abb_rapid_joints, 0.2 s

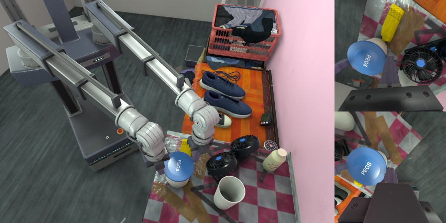R joints -17 179 162 1 -83 29, 783 63 181, 10 5 -99, -20 -98 -7, 0. L joints 4 173 173 5 -86 -16, 811 203 181, 7 -9 -99, 21 98 -7, 0. Torso joints 509. Camera 1034 -57 912, -52 31 -80, 53 85 -1
T_ROB_R: MoveAbsJ [-17.3,178.8,162.3,1.1,-83.4,29.1], vmax, fine, tool0;
T_ROB_R: g_MoveTo 0.0;
T_ROB_L: MoveAbsJ [4.1,173.0,172.6,5.3,-86.5,-16.1], vmax, fine, tool0;
T_ROB_L: g_MoveTo 0.0;
Set_torso [509.2];

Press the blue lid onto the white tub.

T_ROB_R: MoveAbsJ [-17.1,177.9,161.4,1.7,-83.1,28.6], vmax, fine, tool0;
T_ROB_R: g_MoveTo 0.2;
T_ROB_L: MoveAbsJ [4.4,173.5,173.2,5.9,-86.6,-16.4], vmax, fine, tool0;
